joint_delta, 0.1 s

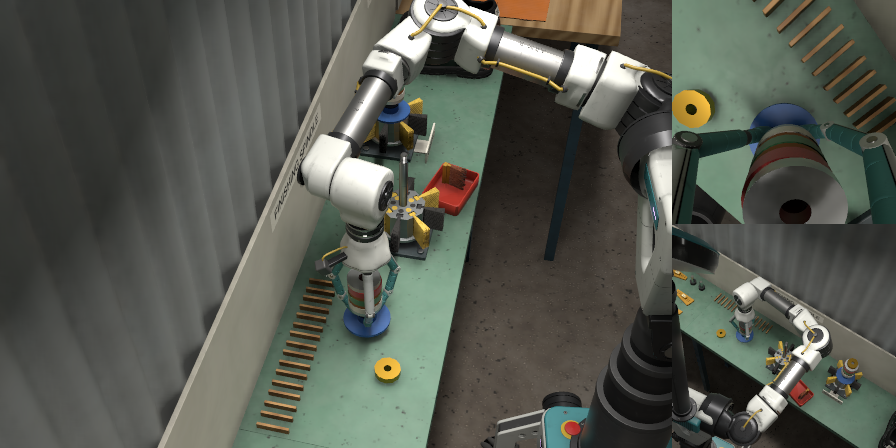R joints 112 19 -107 91 -75 78 -32, 520 41 37, 0 0 -100, 18 -98 0, 27, tips 0 -20 198, 17 10 199, -18 11 199. Torso joints 262. Camera 435 956 1195, 10 -69 -71, -99 -10 -4

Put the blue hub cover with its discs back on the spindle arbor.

R513501502499513507497485t500512497i484492495m517489494
